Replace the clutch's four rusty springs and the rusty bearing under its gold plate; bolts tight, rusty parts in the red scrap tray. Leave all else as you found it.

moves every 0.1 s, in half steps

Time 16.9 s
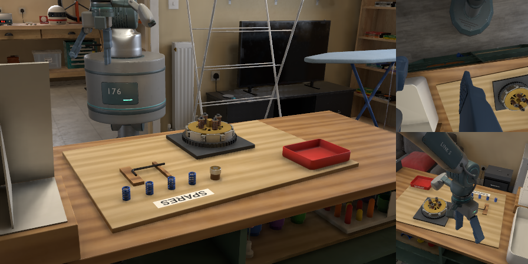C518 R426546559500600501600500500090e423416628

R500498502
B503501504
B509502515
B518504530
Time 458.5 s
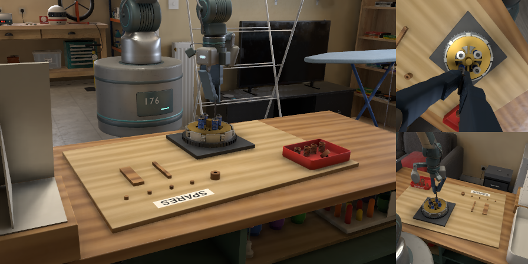C518 R511567525502600498564500577003e478428576

R505500503499610498500
R506500502498610499500
R506500501499608497500
R506500500499608498500
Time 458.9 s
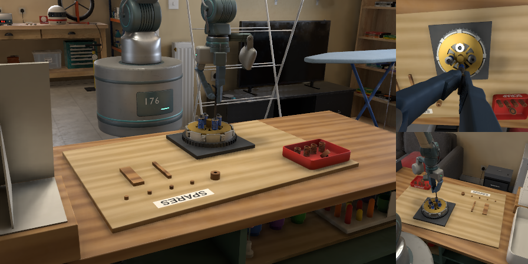C518 R512567525499600497600501506003e479428577

R504500498498610498500
R504500497498610498500
R503500497497608499500
R502500496497606499500
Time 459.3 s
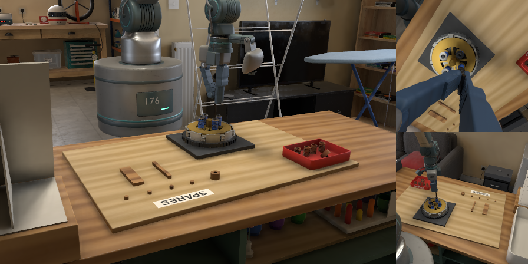C518 R513567525497600498573501432003e481429576

R500500494499608499500
R499500494498608499500
R498500495498608499500
R497500495498610500500
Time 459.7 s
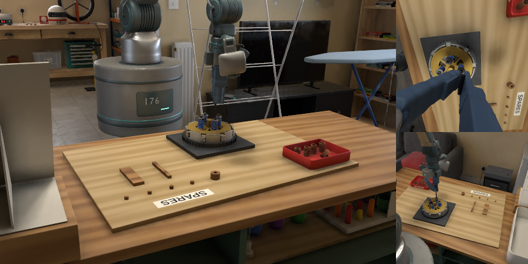C518 R513567523496600501501501400003e481430575

R496498496498610500500
R495498497498606500500
R495498498498586501500
R496498498500558500500
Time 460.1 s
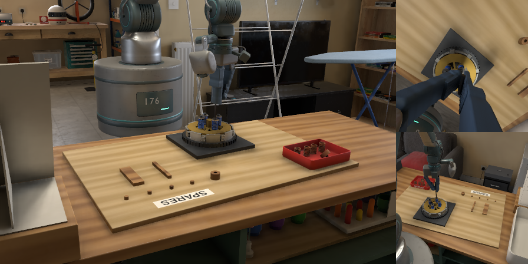C518 R513567522498600503432500427003e480431574

R497492500500524500500
R499486501499490501500
R502484504497446500500
R503492506499412499500
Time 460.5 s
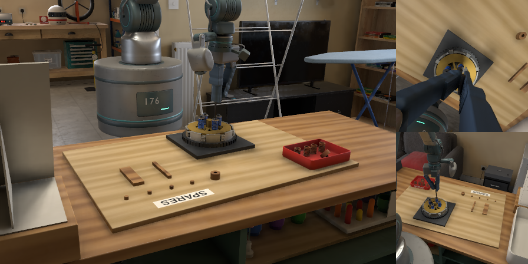C518 R513566522497600502437500422003e480430575

R502498506500396500500
R501498506500392500500
R500496508500390500500
R499496508500390500500
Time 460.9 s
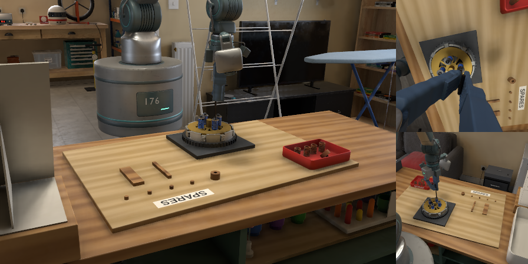C518 R513566523497600500513500401003e480429576

R497498508500388500500
R495500507500388500500
R494498506500388500500
R494496506500390500500
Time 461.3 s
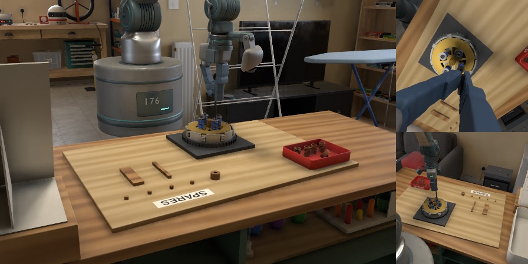C518 R513566525498600497583500444003e479428578

R493496504500390500500
R493498503500390500500
R492498501500388500500
R492498502500388502500
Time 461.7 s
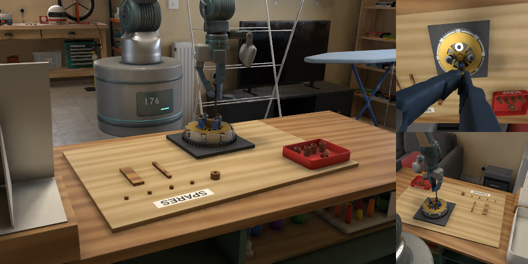C518 R512566525501600497597499524003e478427578

R494498500500388502500
R494498499500388500500
R494498498500388500500
R495498497501388502500
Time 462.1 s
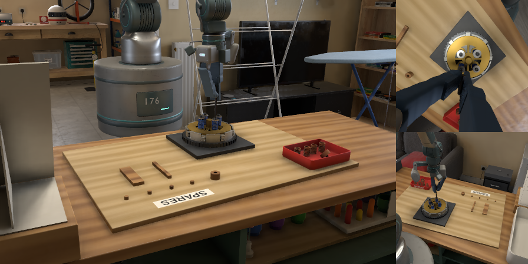C518 R511566524504600498546500589003e476427577

R495498496499390503500
R498498494498390501500
R500496496500388500500
R501496496500388502500
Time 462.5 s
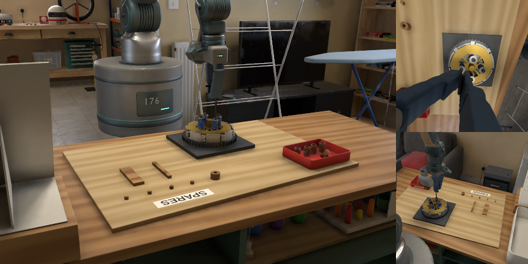C518 R510566523503600502465500594003e476428575

R501498496499388502500
R502498497500392500500
R501498499500412500500
R500498500500436500500
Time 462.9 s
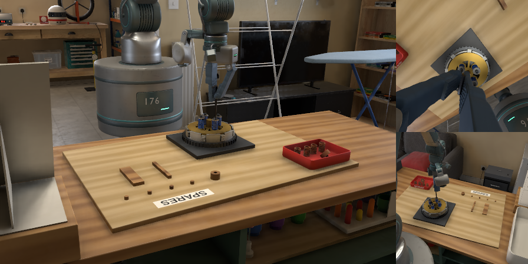C518 R511566522501600504409500542003e478429574

R500498500500464500500
hold
hold
hold
hold
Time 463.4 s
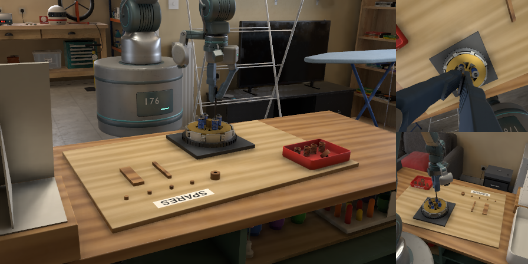C518 R511566522501600504404499527003e478430574

R499502502
R499508502
R500510500
R498504501500498500500
